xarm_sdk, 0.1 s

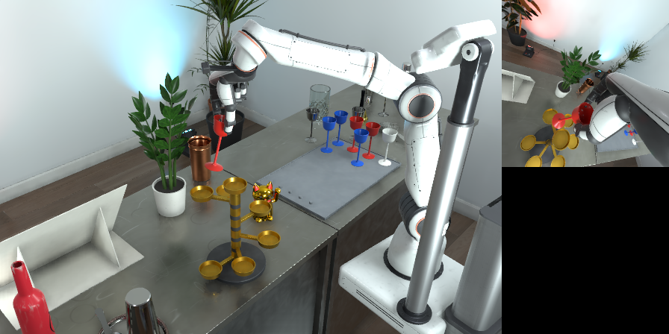R 497 364 490, 0 5 -100, 97 -25 -1, 30, tips 21 31 176, 21 101 178, 9 63 90, -14 60 80, -31 60 72. Base. Camera -532 1072 1115, 67 -52 -53, -61 -79 0
arm.set_servo_cartesian([497.2, 364.5, 489.6, -179.3, -2.5, 75.6])
arm.set_gripper_position(187)
arm.move_thumb(21.4, 31.2, 176.2)
arm.move_index(21.5, 101.5, 177.7)
arm.move_middle(9.0, 63.4, 89.8)
arm.move_ring(-14.4, 60.4, 79.9)
arm.move_little(-31.1, 59.7, 72.3)
base.move(0.0, 0.0, 0.0)

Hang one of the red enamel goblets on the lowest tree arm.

arm.set_servo_cartesian([477.4, 407.8, 450.8, -178.6, -4.4, 77.5])
arm.set_gripper_position(93)
arm.move_thumb(21.7, 41.1, 174.5)
arm.move_index(22.6, 91.3, 176.0)
arm.move_middle(9.1, 63.5, 89.8)
arm.move_ring(-14.8, 60.8, 79.8)
arm.move_little(-30.4, 59.6, 72.1)
base.move(-0.1, 0.0, 0.0)
